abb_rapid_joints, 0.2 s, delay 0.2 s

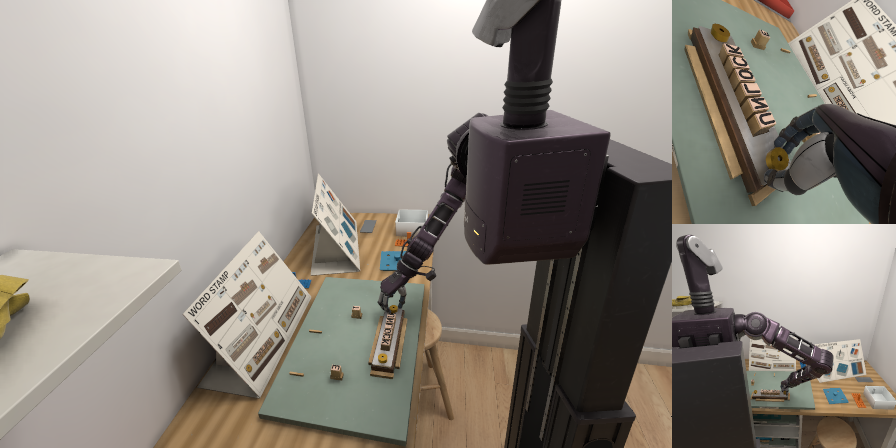R joints -34 59 -24 100 -6 -11 53, 240 -314 64, 0 0 -100, 95 30 0, 26, tips 12 19 104, 20 58 106, 6 58 105, -8 34 55, -18 33 50. Torso joints 889. Base. Camera 324 617 835, 6 -89 -45, -99 -1 -11
MoveAbsJ [-33.6,59.2,-24.1,99.8,-5.8,-11.3,52.9], vmax, fine, tool0;
g_MoveTo 26.1;
Set_thumb [12.4,19.5,104.3];
Set_index [19.7,58.2,105.5];
Set_middle [5.6,58.0,105.2];
Set_ring [-8.2,33.6,55.2];
Set_little [-18.1,32.8,50.4];
Set_torso [888.6];
Set_base [0.0,0.0,0.0];

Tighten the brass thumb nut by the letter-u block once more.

MoveAbsJ [-33.9,58.2,-23.4,99.8,-5.8,-12.5,53.2], vmax, fine, tool0;
g_MoveTo 5.8;
Set_thumb [12.6,26.1,103.8];
Set_index [19.7,50.4,105.6];
Set_middle [5.6,55.1,105.1];
Set_little [-17.9,32.8,50.6];
Set_base [-0.1,0.0,0.0];
